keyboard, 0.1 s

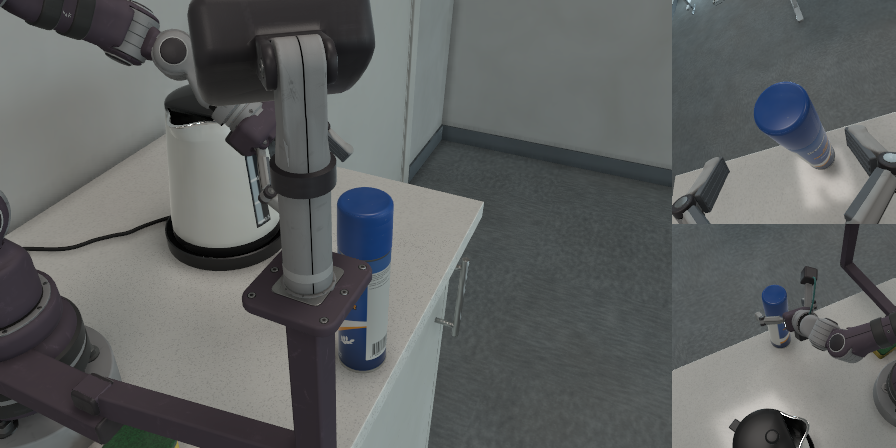R -12 317 512, 74 62 -26, -44 16 -88, 92. Camera 536, -1 58 82, 100 1 0

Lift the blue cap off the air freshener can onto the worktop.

> d6 f11 s3 x20
